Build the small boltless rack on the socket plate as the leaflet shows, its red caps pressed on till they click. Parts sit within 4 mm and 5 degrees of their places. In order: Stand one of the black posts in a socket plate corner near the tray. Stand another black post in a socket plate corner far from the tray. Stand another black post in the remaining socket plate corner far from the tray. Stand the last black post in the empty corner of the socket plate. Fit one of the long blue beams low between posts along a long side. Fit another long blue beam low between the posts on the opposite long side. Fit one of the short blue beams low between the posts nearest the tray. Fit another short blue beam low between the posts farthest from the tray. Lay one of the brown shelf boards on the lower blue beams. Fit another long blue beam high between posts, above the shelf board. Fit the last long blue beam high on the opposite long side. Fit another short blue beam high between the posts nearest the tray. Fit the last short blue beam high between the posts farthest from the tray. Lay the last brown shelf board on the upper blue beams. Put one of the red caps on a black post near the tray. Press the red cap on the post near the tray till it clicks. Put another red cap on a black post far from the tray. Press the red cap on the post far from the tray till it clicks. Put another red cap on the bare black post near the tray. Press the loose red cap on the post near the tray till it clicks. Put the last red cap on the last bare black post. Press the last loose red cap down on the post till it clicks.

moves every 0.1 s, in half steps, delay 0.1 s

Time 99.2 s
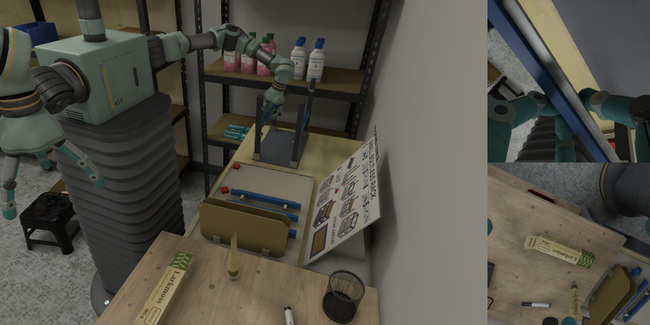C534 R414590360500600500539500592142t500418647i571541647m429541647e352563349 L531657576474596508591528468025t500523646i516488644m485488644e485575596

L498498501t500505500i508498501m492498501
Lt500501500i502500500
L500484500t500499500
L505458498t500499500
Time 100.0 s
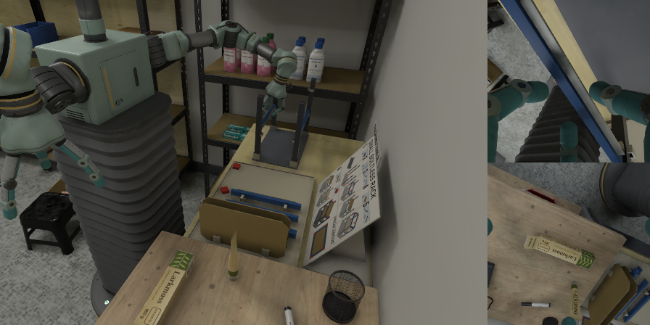C534 R414590361500600500539500592142t500418647i571541647m429541647e352563349 L533647575474596508591527468039t500529646i524486645m476486645e485571596

L505368441491480515500t500503502i505497502m495497502
L504376420490476517500
L499392400489472520500
L492408383492470521500
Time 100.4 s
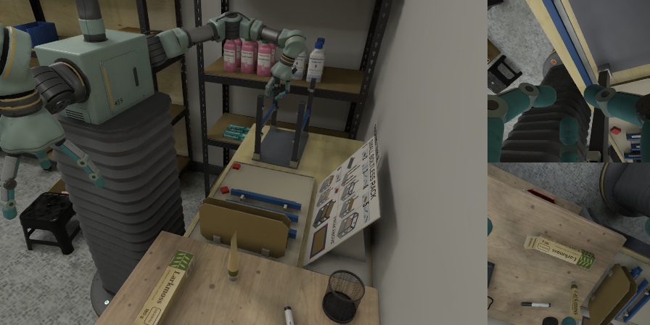C534 R414590361500600500539500592142t500418647i571541647m429541647e352563349 L534623563466594499592533478037t500527646i522487646m478487646e490559588

L485426373493466523500e536466427
L478444366494464522500e531482436
L473462361498462521500
L465476358499462518500
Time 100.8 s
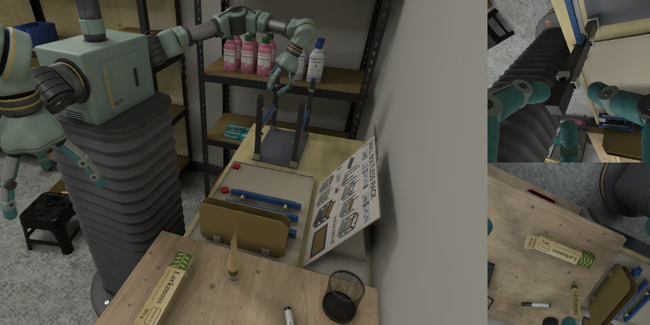C534 R414590360500600500539500592142t500418647i571541647m429541647e352563349 L532610540455588487589545495040t500528647i524486646m476486646e495555578

L462494359503460516500
L456506360504458514500
L452518362505456511500
L449528365506456508500
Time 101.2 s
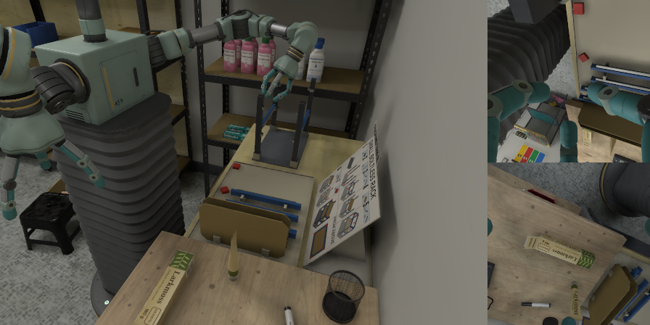C534 R414590360500600500539500592142t500418647i571541647m429541647e352563349 L525609514451584478583553518040t500528647i524486646m475486646e499560571

L446538369509456505500
L443546370511456504500
L441554373510454502500
L439560378511454500500
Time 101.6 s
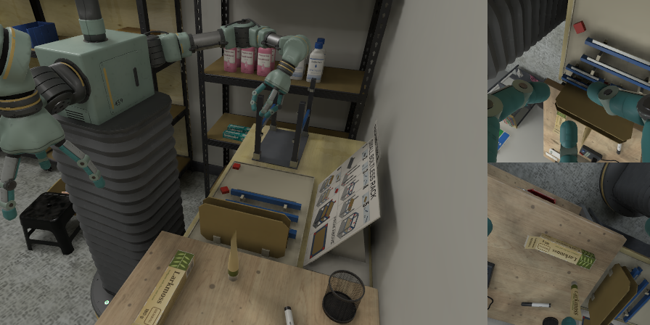C534 R414590360500600500539500592142t500418647i571541647m429541647e352563349 L516616490455584470573554542040t500528647i524486646m475486646e503568565

L439568383510454498500
L439574387511454495500
L438580390511456495500e515540430
L438584394510456493500
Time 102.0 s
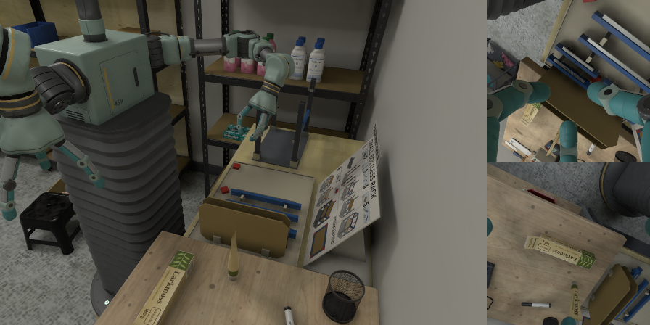C534 R414590360500600500539500592142t500418647i571541647m429541647e352563349 L506629468465587465559549564040t500528647i524486646m475486646e506576554

L438590400510456493500
L440594404509458491500
L443600411508460492500
L448604418508462492500
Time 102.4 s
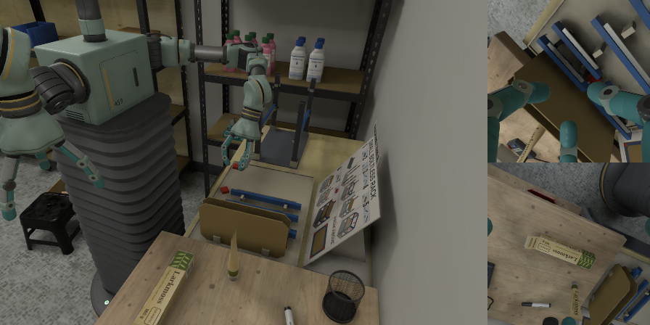C534 R413590360500600500539500592142t500418647i571541647m429541647e352563349 L496645449478591464542542580040t500528647i524486646m475486646e507584538

L457598434506468493500
L469582450504478494500
L483556472
L493528488499494498500
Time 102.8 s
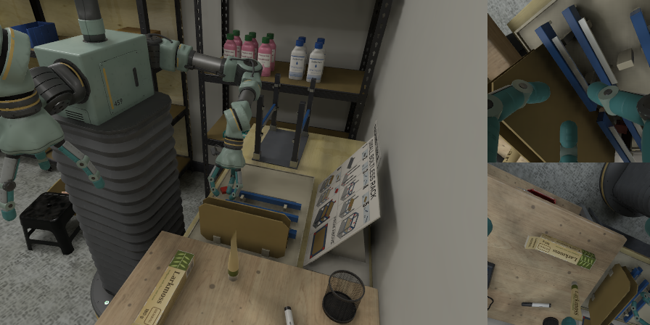C534 R413590360500600500539500592142t500418647i571541647m429541647e352563349 L489661438488593464530538588040t500528647i524486646m475486646e505592528

hold
hold
hold
hold
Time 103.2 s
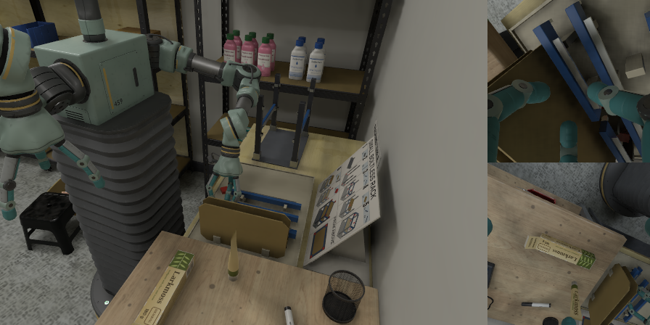C534 R414590360500600500539500592142t500418647i571541647m429541647e352563349 L488665436489593464528538588040t500528647i524486646m475486646e504595526

hold
hold
L498498505
L499498507
hold
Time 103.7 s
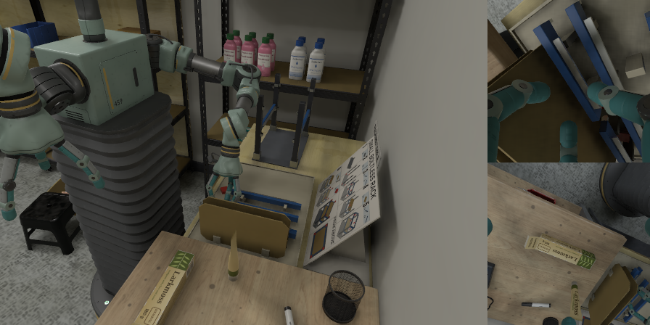C534 R413590360500600500539500592142t500418647i571541647m429541647e352563349 L488665436489593464528538588040t500528647i524486646m475486646e505595526

hold
hold
L496514495
L494532487502500499500
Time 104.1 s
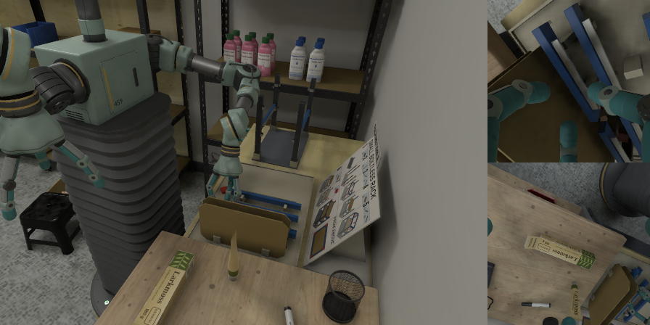C534 R413590360500600500539500592142t500418647i571541647m429541647e352563349 L488665436489593464528538588040t500528647i524486646m475486646e504595526

L493546484
L493546484
L494544485e489526474
L492540486
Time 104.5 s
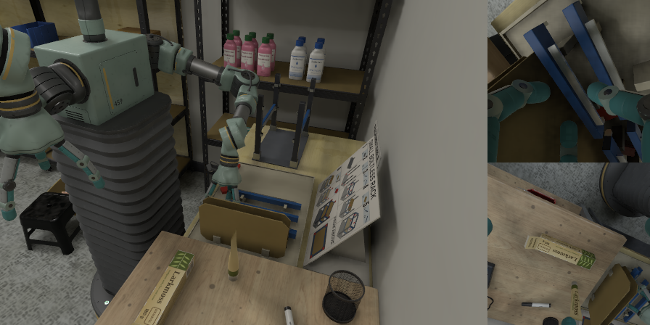C534 R413590360500600500539500592142t500418647i571541647m429541647e352563349 L487674433489593465528537589040t500528647i524486646m475486646e502601521

L497524493
L495510498
hold
Lt500496500i497502500m503502500
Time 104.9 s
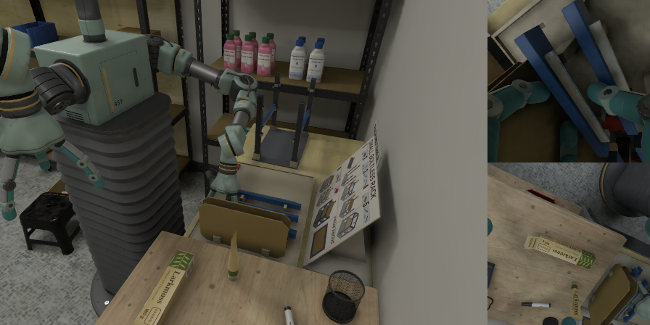C534 R413590360500600500539500592142t500418647i571541647m429541647e352563349 L487678431489593465528537589040t500528647i524486646m475486646e502603520

Lt500488500i490506500m510505500
Lm510506500
Lt500497499i497501499m503502499
Lt500492496i490506495m510506495
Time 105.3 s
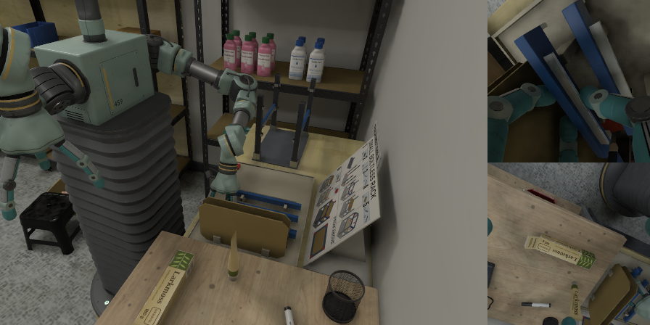C534 R414590360500600500539500592142t500418647i571541647m429541647e352563349 L487678432489593465528537589023t500520647i517490647m483490647e502603520

Lt500485491i482511488m518511488
Lt500480489i477514485m523514485
Li483512488m517512488
Lt500483491i487512490m513512490
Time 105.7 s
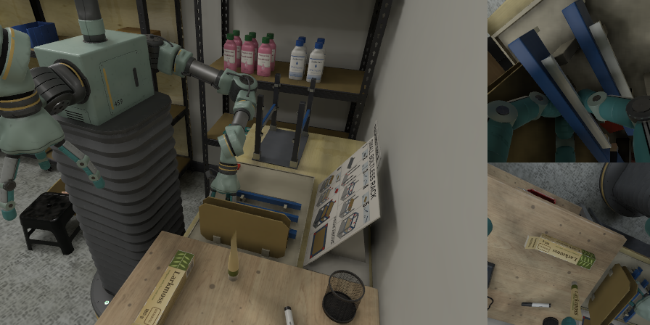C534 R413590360500600500539500592142t500418647i571541647m429541647e352563349 L487678432489593465528537589008t500516644i506491641m494491641e502603520

Lt500483492
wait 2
L503470512
L506440524
L510404533
L509388540
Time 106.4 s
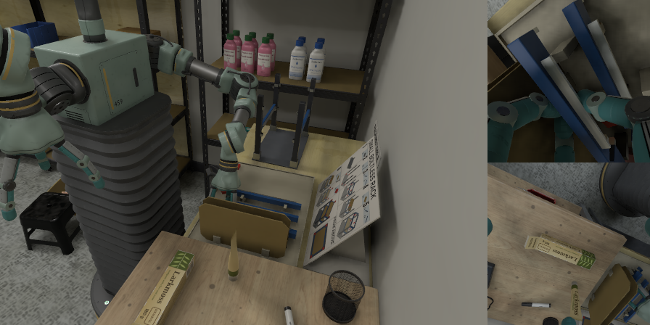C534 R414590360500600500539500592142t500418647i571541647m429541647e352563349 L488672434490593465528537589009t500515644i506491641m494491641e504597523

L514376555
L519374577e519412577
L526380598
L532390613
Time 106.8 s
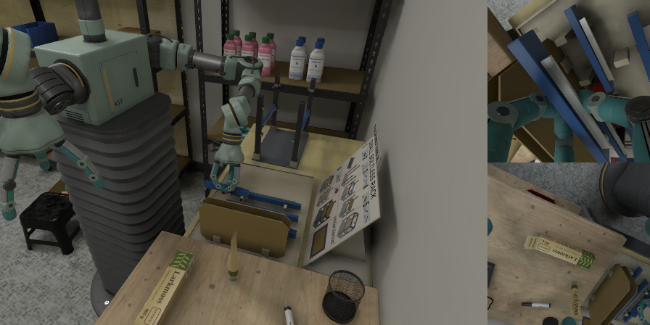C534 R413590360500600500539500592142t500418647i571541647m429541647e352563349 L491650444490593464528537589009t500515644i506491641m494491641e507582537

L537404624497502503500
L542414630496504506500
L547424635494506511500
L550432638491508515500
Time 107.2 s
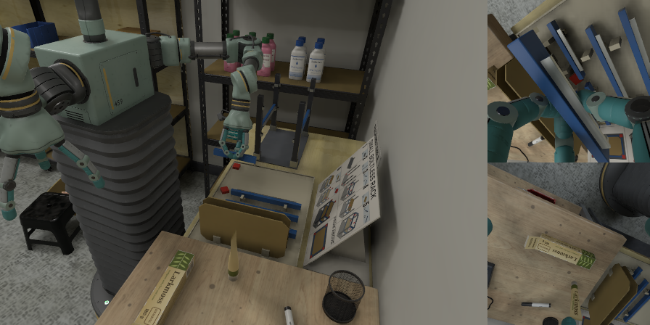C534 R414590360500600500539500592142t500418647i571541647m429541647e352563349 L498634466488592463528539588009t500515644i506491641m494491641e504574561

L555442640488508518500
L558450641487508521500
L563462643487510521500
L569474642487510521500
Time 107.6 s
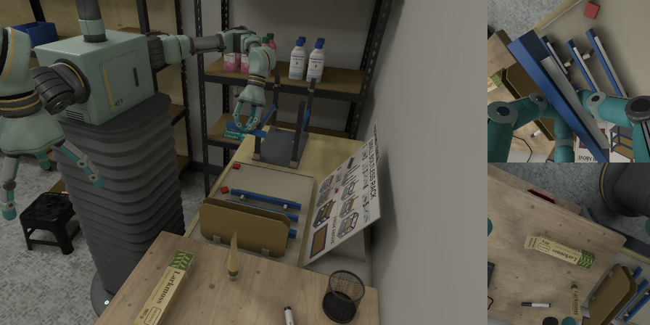C534 R413590360500600500539500592142t500418647i571541647m429541647e352563349 L507623490475587458527548583009t500515644i506491641m494491641e495573583

L576492637489510516500e469498549
L580512631493508510500e485496524
L582544612505504496500e498502505
L583574593517500484500
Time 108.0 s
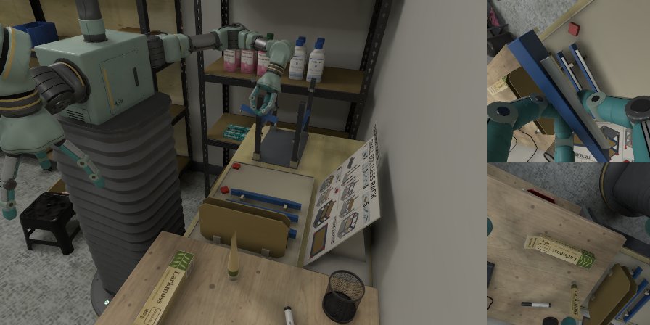C534 R414590360500600500539500592142t500418647i571541647m429541647e352563349 L521623514465582454526556579009t500515644i506491641m494491641e490573591

L572604560528494470500
L560618537534492463500
L539610520530490465500
L524586514525492472500
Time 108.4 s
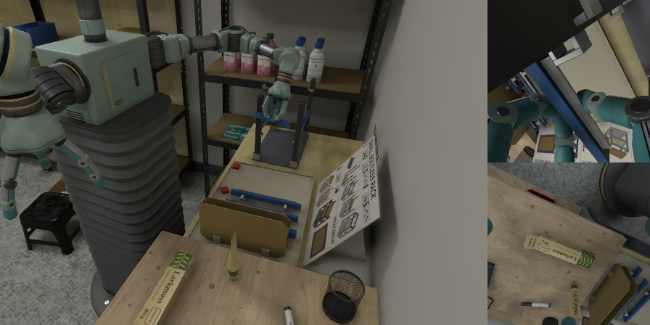C534 R414590360500600500539500592142t500418647i571541647m429541647e352563349 L534641526481592467531538587009t500515644i506491641m494491641e491577589

L510548509
hold
L499502503501500497500
hold
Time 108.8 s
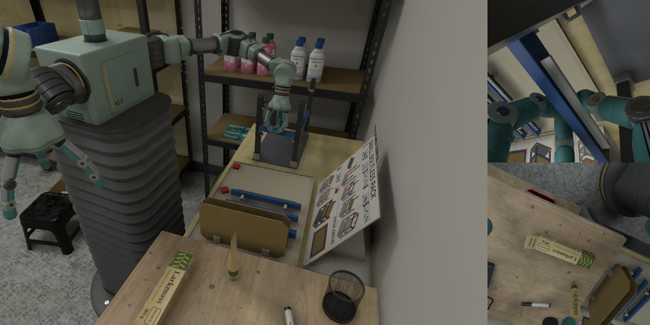C534 R414590360500600500539500592142t500418647i571541647m429541647e352563349 L537650527491596474532528591009t500515644i506491641m494491641e491579589

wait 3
L497498499
hold
hold
L497502503500500496500
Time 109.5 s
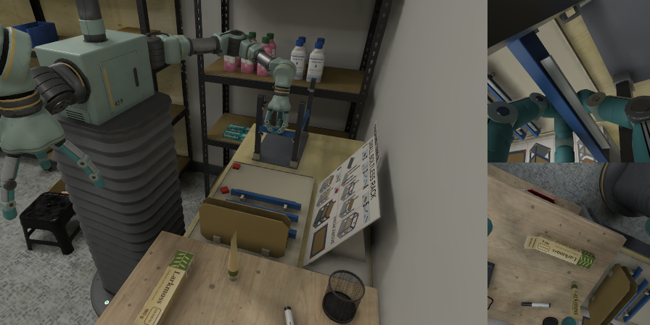C534 R414590360500600500539500592142t500418647i571541647m429541647e352563349 L537651527491596474532527591009t500515644i506491641m494491641e491579589

L496506506502498495500
L499508513502488495500
L503504516501476497500
L505502517499474498500
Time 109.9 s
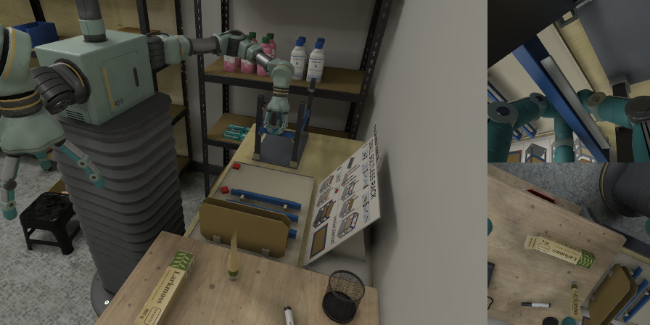C534 R414590360500600500539500592142t500418647i571541647m429541647e352563349 L537652529495597475527526593009t500515644i506491641m494491641e490580591

L505500511498480501500
L506500508500494500500
L510498507500504500500
L509498509500514500500
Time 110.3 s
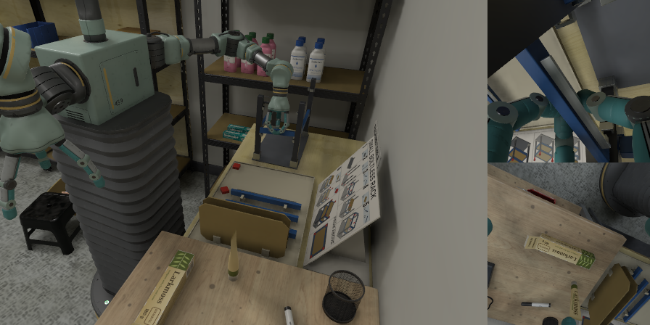C534 R414590360500600500539500592142t500418647i571541647m429541647e352563349 L539653530497597474520526594009t500515644i506491641m494491641e489580592

L506498513500520500500
L502498514500520500500
L499498513500518500500
L497500508
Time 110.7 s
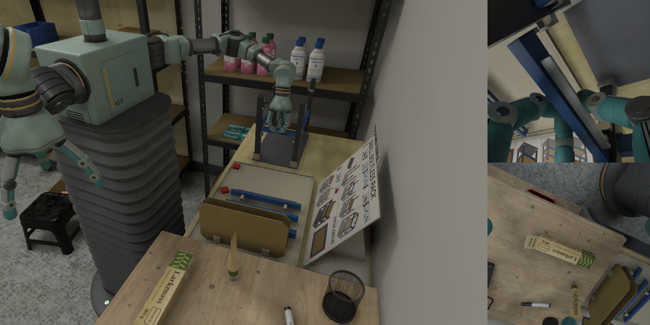C534 R414590360500600500539500592142t500418647i571541647m429541647e352563349 L540653533494596474531526591009t500515644i506491641m494491641e490580591

L495504504
L495508502
L496512502
L497512499
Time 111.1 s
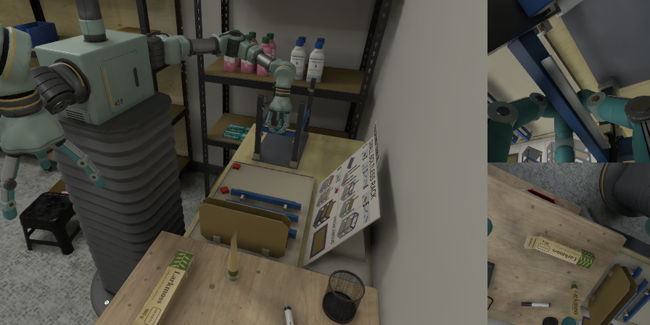C534 R414590360500600500539500592142t500418647i571541647m429541647e352563349 L539655533493596475533526591009t500515644i506491641m494491641e490581591

L497510499
L497508497
L497508497
hold
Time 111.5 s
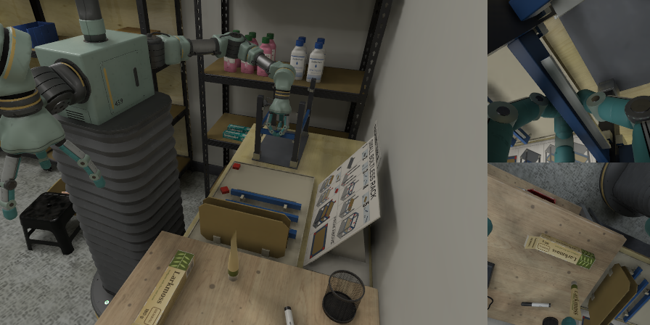C534 R414590360500600500539500592142t500418647i571541647m429541647e352563349 L539657533493596475532526591008t500515644i506491641m494491641e490581591

hold
L497500499
hold
L497500499
Li487511491m513511491
L497502499t500491495i494507495m506507495
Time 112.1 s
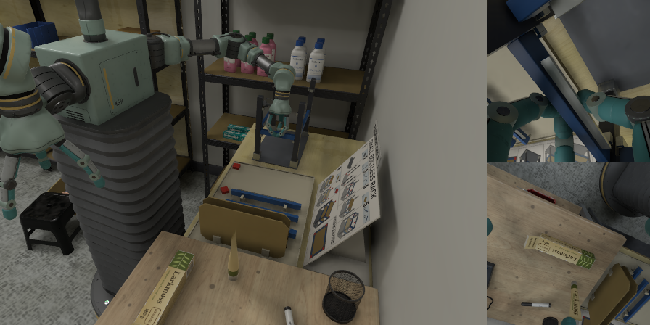C534 R414590360500600500539500592142t500418647i571541647m429541647e352563349 L539657533494597475532526591008t500515644i506491641m494491641e490582590

Lt500504500i508499502m492499502
Lt500514503i518493505m482493505
Lt500516503i520492505m479492505
L498500501t500514502i517494504m483494504
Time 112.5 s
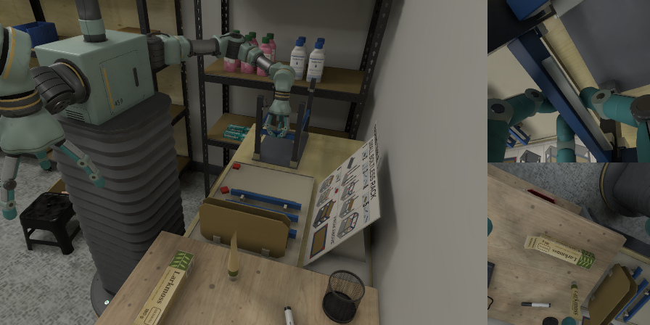C534 R414590360500600500539500592142t500418647i571541647m429541647e352563349 L539658532493597475533526591033t500526646i519486645m481486645e490582590

Lt500505500i508498501m492498501
Lm498500500
Lt500498500i500501500
hold
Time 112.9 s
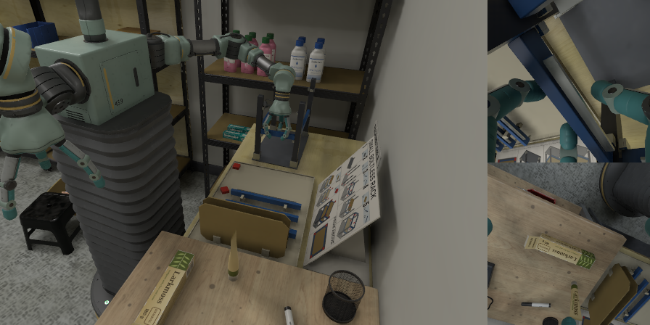C534 R414590360500600500539500592142t500418647i571541647m429541647e352563349 L539658532493596475533526591047t500532646i527484646m473484646e490582590

hold
hold
L498470505
L500442511t500498500i498501500m502501500
L501410513t500495499i493504498m506504498
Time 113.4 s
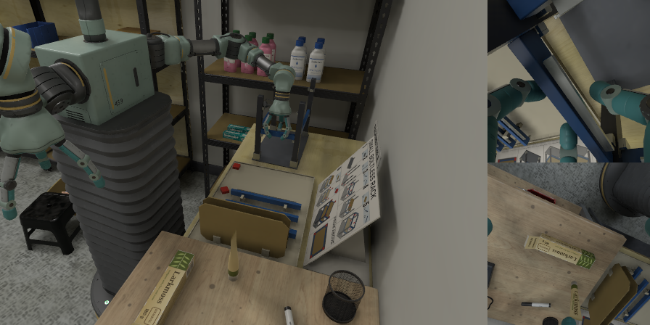C534 R414590360500600500539500592142t500418647i571541647m429541647e352563349 L539655533493597475533526591045t500530647i527485647m473484646e489580591

L497396508t500498500i498501500m502501500
L488386479498498501500t500493498i491505497m508505497e501450497
L478390444497496503500t500501501i502498501m498499501
L470420402496492506500m498499501
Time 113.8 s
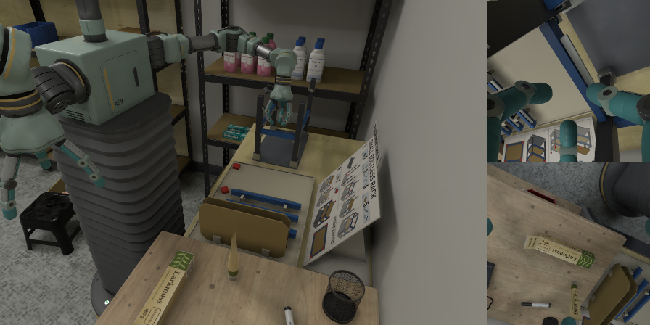C534 R414590361500600500539500592142t500418647i571541647m429541647e352563349 L539637532494596474532527591033t500525646i521488645m479488645e489572592

L465456376496488511500t500504501
L464494360494486511500
L467516357493486510500i501500500
L470530358492490508500
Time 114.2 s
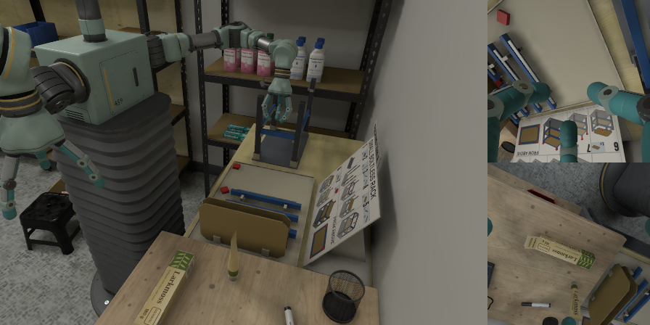C534 R414590360500600500539500592142t500418647i571541647m429541647e352563349 L533630510490595471524531592040t500528647i524486647m476486646e496572581

L473536361493492505500
L479540363493496503500
L482542361e537528390
L487546361494502501500
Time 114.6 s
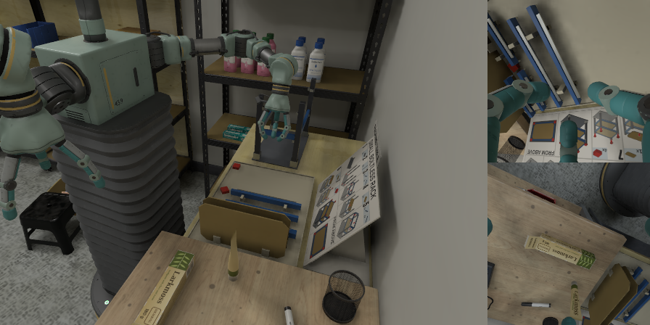C534 R414590360500600500539500592142t500418647i571541647m429541647e352563349 L529637484489594467519535592040t500529647i524486646m476486646e503577564

L489548361495504498500
L494548363497506497500
L496548362496508495500
L499550365498508495500
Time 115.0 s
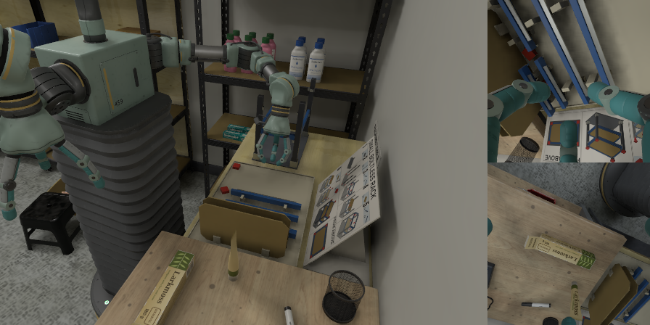C534 R414590360500600500539500592142t500418647i571541647m429541647e352563349 L528646459488593465521536591041t500529647i524486646m476486646e507583541

L502554366497508493500
L504558371498508495500
L505560382498506495500
L502558410
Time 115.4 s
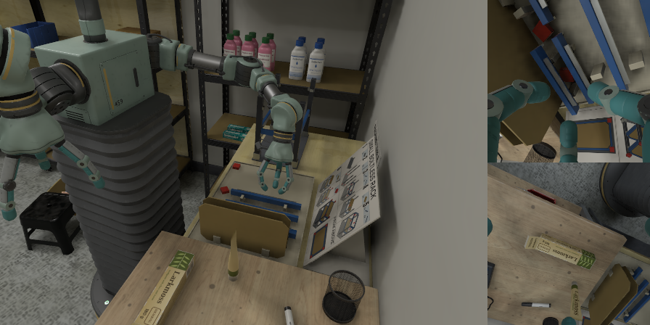C534 R414590360500600500539500592142t500418647i571541647m429541647e352563349 L528655437489593465526537589041t500529647i524486646m476486646e505588521

L499550439
L500532471
hold
hold
